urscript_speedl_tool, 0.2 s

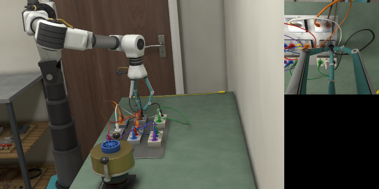R -69 593 1604, 0 100 0, 61 0 79, 14, tips 0 -13 200, 12 7 200, -12 7 199. Base. Camera 664, -3 31 95, 99 11 0

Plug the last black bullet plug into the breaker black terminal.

speedl(in_tool([0.000, 0.000, 0.000, 0.00, 0.00, 0.00]), a=5)
rq_move(234)
set_thumb([0.000, 0.000, 0.000])
set_index([0.000, 0.000, 0.000])
set_middle([0.000, 0.000, 0.000])
set_base([0.000, 0.000, 0.00])
